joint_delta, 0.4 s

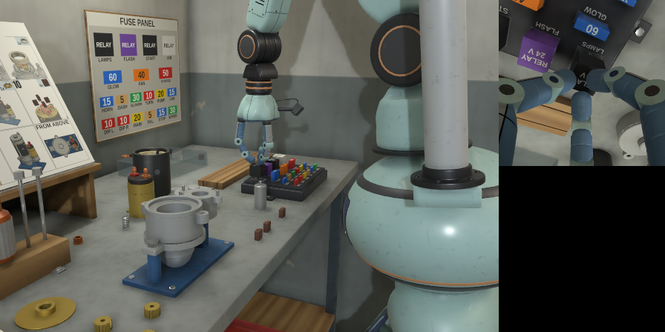R joints 17 19 135 6 18 -106, 312 -100 81, 1 -1 -100, 11 99 0, 11, tips 0 -14 146, 12 6 146, -12 6 146. Torso joints 282. Base. Camera -97 827 329, 41 -88 -26, -91 -42 0

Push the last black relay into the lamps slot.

R499523498507479493504t500499500i502501501m498501501 B500500500
